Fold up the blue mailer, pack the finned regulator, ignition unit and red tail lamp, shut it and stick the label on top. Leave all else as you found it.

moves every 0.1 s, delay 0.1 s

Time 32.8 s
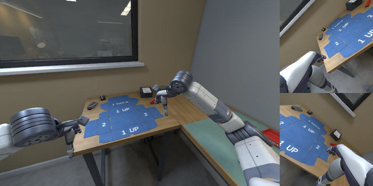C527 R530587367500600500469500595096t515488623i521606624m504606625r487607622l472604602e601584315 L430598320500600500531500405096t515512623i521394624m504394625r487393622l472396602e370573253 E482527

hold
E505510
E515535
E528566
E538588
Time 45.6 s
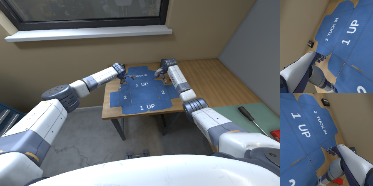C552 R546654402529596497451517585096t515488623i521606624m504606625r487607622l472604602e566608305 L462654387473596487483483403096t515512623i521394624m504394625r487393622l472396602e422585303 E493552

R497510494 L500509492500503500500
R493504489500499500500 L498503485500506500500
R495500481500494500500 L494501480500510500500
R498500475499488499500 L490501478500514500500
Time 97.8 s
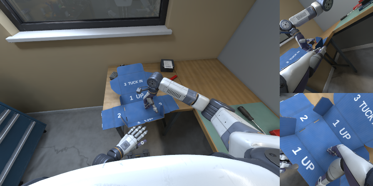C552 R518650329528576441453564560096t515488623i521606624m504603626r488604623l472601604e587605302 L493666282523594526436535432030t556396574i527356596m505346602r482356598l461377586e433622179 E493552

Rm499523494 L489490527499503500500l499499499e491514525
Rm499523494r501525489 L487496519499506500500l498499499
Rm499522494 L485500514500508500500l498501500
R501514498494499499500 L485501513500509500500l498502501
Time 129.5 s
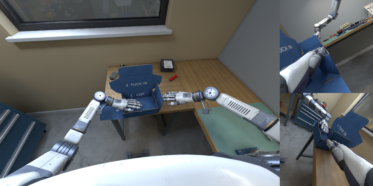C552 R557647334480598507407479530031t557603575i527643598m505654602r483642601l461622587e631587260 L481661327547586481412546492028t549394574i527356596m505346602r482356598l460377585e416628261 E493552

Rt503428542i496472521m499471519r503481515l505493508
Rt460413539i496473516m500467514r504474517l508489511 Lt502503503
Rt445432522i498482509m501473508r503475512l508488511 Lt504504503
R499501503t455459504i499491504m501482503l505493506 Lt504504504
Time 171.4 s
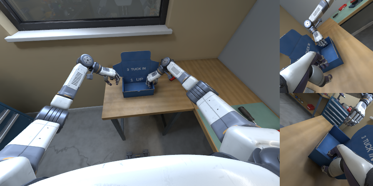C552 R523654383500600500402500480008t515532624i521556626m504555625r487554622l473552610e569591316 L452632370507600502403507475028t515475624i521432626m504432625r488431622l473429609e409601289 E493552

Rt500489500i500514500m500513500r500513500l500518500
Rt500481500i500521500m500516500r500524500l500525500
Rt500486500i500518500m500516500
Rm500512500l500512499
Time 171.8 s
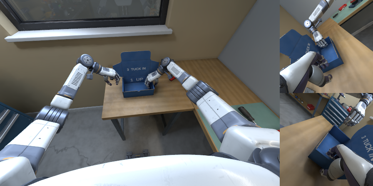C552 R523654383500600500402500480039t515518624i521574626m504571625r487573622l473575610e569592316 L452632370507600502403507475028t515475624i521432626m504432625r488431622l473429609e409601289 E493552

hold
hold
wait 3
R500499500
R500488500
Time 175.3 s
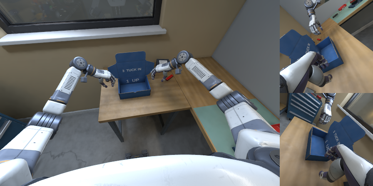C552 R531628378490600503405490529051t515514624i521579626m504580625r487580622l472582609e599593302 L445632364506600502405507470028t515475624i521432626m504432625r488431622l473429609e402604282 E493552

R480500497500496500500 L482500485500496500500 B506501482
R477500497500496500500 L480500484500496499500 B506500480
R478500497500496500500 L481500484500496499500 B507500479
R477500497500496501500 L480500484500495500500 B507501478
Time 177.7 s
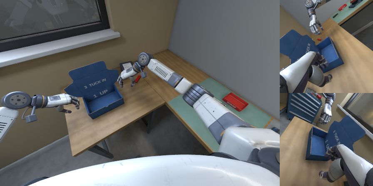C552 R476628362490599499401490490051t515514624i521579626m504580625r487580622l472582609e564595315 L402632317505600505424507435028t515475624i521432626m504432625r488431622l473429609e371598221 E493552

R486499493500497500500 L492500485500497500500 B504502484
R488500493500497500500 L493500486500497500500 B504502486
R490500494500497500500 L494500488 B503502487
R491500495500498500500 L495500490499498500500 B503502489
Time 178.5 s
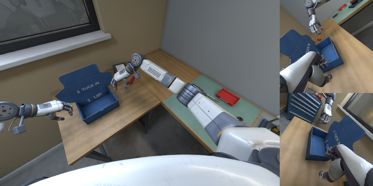C552 R468628357490600498402490483051t515514624i521579626m504580625r487580622l472582609e558595315 L397632307505600505429507430028t515475624i521432626m504432625r488431622l473429609e372597209 E493552

L499500498 B501500498
R499500500
hold
hold
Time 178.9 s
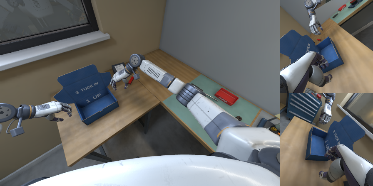C552 R467628357490600498402490483051t515514624i521579626m504580625r487580622l472582609e557595315 L396632306505600505429507430028t515475624i521432626m504432625r488431622l473429609e373597208 E493552

hold
L480502497502504502500t500511500i500489500m500489500r500489500l500489500
L460504494505508504500t500523501i500477500m500481501r500481501l499479499
L447505492506510505500t500529500i500471499m500475501r500473500l499475495
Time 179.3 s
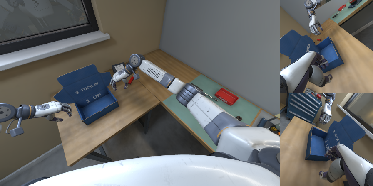C552 R466628357490600498402490483051t515514624i521579626m504580625r487580622l472582609e557595315 L394632305504600506428507431033t515477624i521429626m504429625r488428622l473426610e373597208 E493552

L447506493506510505500i500480499m500479499r500480500l500484495
L448506497506511505500m500487499r500488499l500493497
L451506503506511506500
L458508516506511506500l500498499
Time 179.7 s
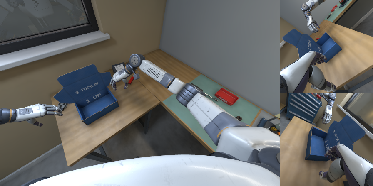C552 R467628357490600498402490483051t515514624i521579626m504580625r487580622l472582609e557595316 L373634303499599514418508443090t515505624i521400625m504401625r487401622l472402606e372596208 E493552

L468510529506510506500
L480510542506510506500
L491510548506510506500
L496510551507510505500
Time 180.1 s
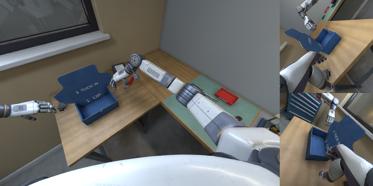C552 R467628357490600498402490483051t515514624i521579626m504580625r487580622l472582609e557595316 L359638313495597523410505456092t515506624i521400625m504400625r487399622l472400605e369594221 E493552

L498510552507510505500
L498510552507510506500
L498509549506510506500
L499505532504507504500
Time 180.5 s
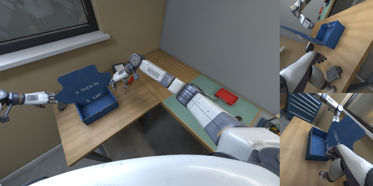C552 R466628357490600498402490483051t515514624i521579626m504580625r487580622l472582609e557595315 L357642334492594532405502469092t515506624i521400625m504400625r487399622l472400605e372597242 E493552

hold
hold
hold
hold
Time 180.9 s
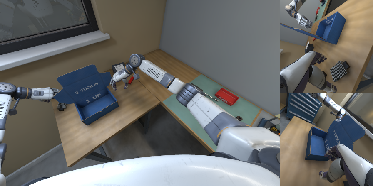C552 R466628357490600498402490483051t515514624i521579626m504580625r487580622l472582609e557595315 L357643342491593536403500476092t515506624i521400625m504400625r487399622l472400605e374597251 E493552

L500515500500503500500t500493500i500507500m500506500r500506500l500505502
L501529500500507500500t500487500i500513500m500512500r500512500l500510504
L502535499500508500500t500488500i500512500m500512500r500512500
L500528499500506500500t500488500i500512500m500512500r500512500l500511502
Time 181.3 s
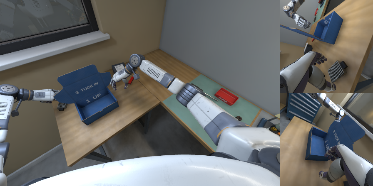C552 R466628357490600498402490483051t515514624i521579626m504580625r487580622l472582609e557595315 L357648342492593537402500480077t515499624i521408625m504406625r487406622l472406607e376598254 E493552

L500521499t500487500i500513500m500512500r500512500l500515501
L500515500500501500500t500488500i500512500m500512500r500512500l500513500
Lt500501500i500501500m501500500r500505500l500503500
L500504500t501490499i500504499m501499499
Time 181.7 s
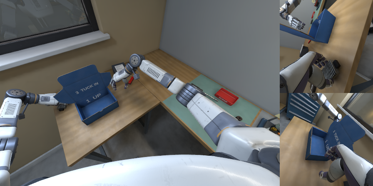C552 R466628357490600498402490483051t515514624i521579626m504580625r487580622l472582609e557595315 L357657342495593537401500485052t514488625i521420626m504421626r487422622l473423609e379599258 E493552

Lt503477497i500509499m500502499
Lt503471494i499514498m500506498
Lt503474495m500507499
Lt503472494i500519497m500511498r500504500l500504500
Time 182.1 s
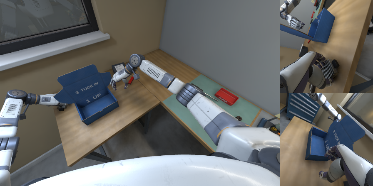C552 R467628357490600498402490483051t515514624i521579626m504580625r487580622l472582609e557595315 L357658342494593537401500485051t515485624i521419625m504419625r487423622l473421609e379600258 E493552

hold
hold
Li499519497r500504499
hold
hold
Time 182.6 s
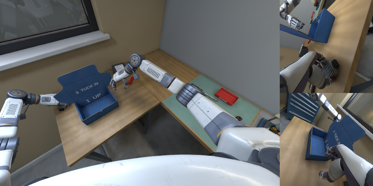C552 R466628357490600498402490483051t515514624i521579626m504580625r487580622l472582609e557595315 L357658342494593537401500485050t515485624i521420625m504420625r487425622l473425609e379600258 E493552

L499500500
L499494500
L500485500
L500466500
L500453500t500471493m501509498
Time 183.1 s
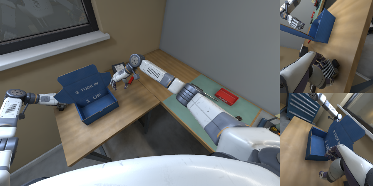C552 R467628357490600498402490483051t515514624i521579626m504580625r487580622l472582609e557595315 L357656341494593537401500485050t516485625i521420625m504420625r487426622l473425609e378599257 E493552

L500462500
L501483500
hold
hold
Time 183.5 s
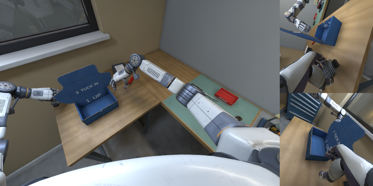C552 R466628357490600498402490483051t515514624i521579626m504580625r487580622l472582609e557595316 L357643342494593537401500485050t516485624i521420625m504420625r487426622l473425609e375596255 E493552

hold
L496495478500497500500
L493490457500494500500
L492487444500492500500e481495430
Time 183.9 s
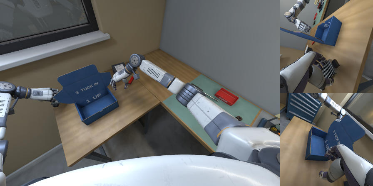C552 R466628356490600498402490483051t515514624i521579626m504580625r487580622l472582609e557595315 L357643339494593537401500484050t516485624i521420625m504420625r487426622l473425609e374597251 E493552

L497487445501492500500e485490432
L509489451500493500500e495495437
L522491457500493500500t499471493i500518497e503501441
L535493463499492499500e510507447
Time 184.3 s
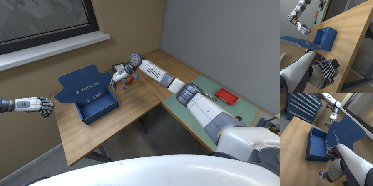C552 R467628357490600498402490483051t515514624i521579626m504580625r487580622l472582609e558595316 L356638319490592537404500473050t516485624i521420625m504420625r487426622l473425609e369595225 E493552

L544493469500492500500
L551495479500492500500
L555496489500492500500
L555498504500492499500
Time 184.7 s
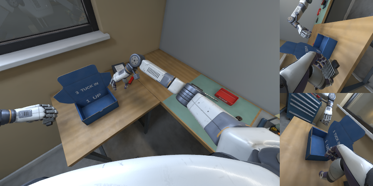C552 R467628357490600498402490483051t515514624i521579626m504580625r487580622l472582609e557595316 L372635306485593535407499463050t514486624i521420625m504420625r487425622l473425609e374598206 E493552

L554500517500492499500
L549501528500492499500
L547503533500492500500
L545504535500492500500
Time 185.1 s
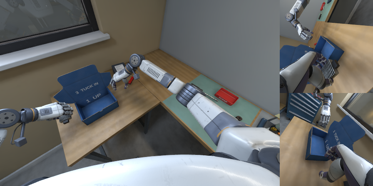C552 R466628357490600498402490483051t515514624i521579626m504580625r487580622l472582609e557595315 L393635311482593533412500452050t514486624i521420625m504420625r487425622l473425609e376601206 E493552

L545504535500493500500e510522540
L546504535501492499500e519529543
L545505534501492499500e525531543
L533517525
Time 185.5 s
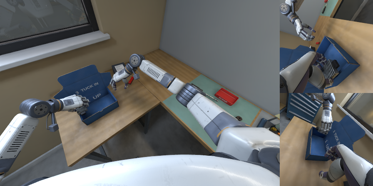C552 R467628357490600498402490483051t515514624i521579626m504580625r487580622l472582609e557595315 L411637325478593530418500443050t514486624i521420625m504420625r487425622l473425609e379609222 E493552

L515531512500498500500t502471493
L503541502
L499540499
L499532499
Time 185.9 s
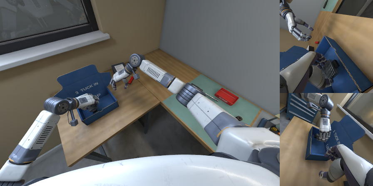C552 R466628357490600498402490483051t515514624i521579626m504580625r487580622l472582609e557595315 L419648331477593529421500439050t514485624i521420625m505420625r487425622l473425609e386617228 E493552

L500522499
L501512500
hold
hold
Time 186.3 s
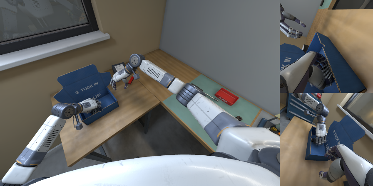C552 R466628357490600498402490483051t515514624i521579626m504580625r487580622l472582609e557595315 L419657331477593530421500439050t514486624i521421625m505420625r487425622l473425609e389619226 E493552

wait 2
Lt501482497i500511499m500505499r500502500
Lt500497500i500502500m500501500r500501500
Lt500502500i500498500m500498500r500498500l500498500
Lt500503500i500496500m500496500r500496500l500496500
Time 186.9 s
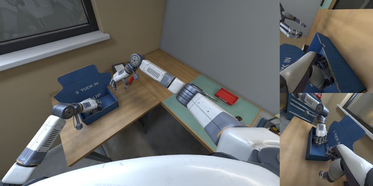C552 R466628357490600498402490483051t515514624i521579626m504580625r487580622l472582609e557595315 L419657332477593530421500439052t514487624i521420625m504420625r487425622l473425609e389619226 E493552

Lt500508500i500492500m500492500r500488500l500490500
Lt501516500i500484500m500485500r500482500l500482498
L500500500t501512500i500490500m500490500r500485500
Lt500506500
